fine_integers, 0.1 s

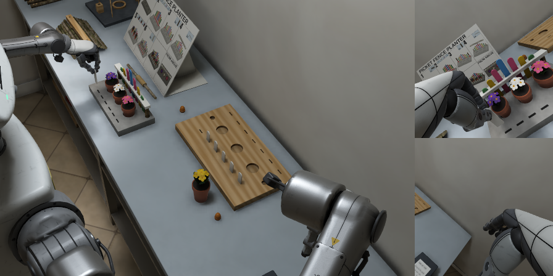R 496 -457 515, 0 0 -100, 100 0 0, 104, tips 9 -10 133, 25 112 135, 7 113 135, -11 113 131. L 556 659 133, 14 -2 -99, -98 13 -15, 0, tips 18 -46 133, 18 -58 136, 7 -48 68, -11 -46 60. Base. Camera -15 -723 1327, 43 53 -73, 79 -61 2
49585,-45708,51544,-22205,-22197,13,10370,876,-995,13308,2490,11223,13492,653,11267,13535,-1139,11307,13135,55575,65929,13332,-20084,22863,-1704,0,1790,-4616,13323,1789,-5817,13554,693,-4831,6811,-1117,-4640,5988,0,0,0

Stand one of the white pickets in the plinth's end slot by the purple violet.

49578,-45730,51537,-22213,-22193,-1,10370,877,-993,13308,2491,11221,13493,654,11266,13535,-1140,11305,13136,55495,66004,10700,-20094,22795,-1599,0,2276,-8544,10940,2692,-1591,10747,690,-4826,6792,-1115,-4643,5982,11,1,-1
